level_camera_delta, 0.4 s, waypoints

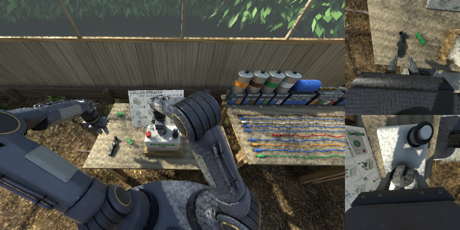R -68 603 407, 0 100 0, 0 0 -100, 61. L -421 603 387, 0 100 0, 100 0 1, 29. Base. Head 0 49. Camera 798, 0 75 66, 100 0 0

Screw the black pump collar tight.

R501501500500502500511 L500500500 B500500500
